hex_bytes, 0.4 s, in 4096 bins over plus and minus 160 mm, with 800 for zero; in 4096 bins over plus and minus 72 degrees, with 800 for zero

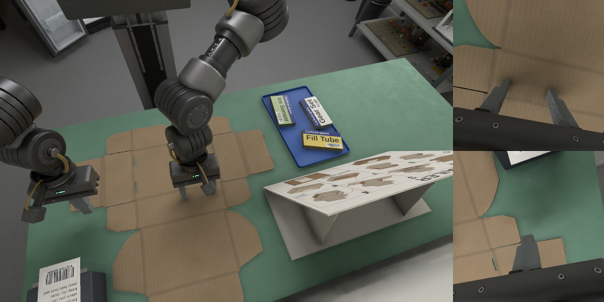R -301 567 163, 5 98 -21, -97 0 -23, 0. L -47 613 221, 5 98 -21, -97 0 -24, 64. Base. Camera 629, 4 87 49, 100 -4 0

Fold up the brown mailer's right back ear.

8077E593A8028007F9FFF8008008008008008006A8800800800
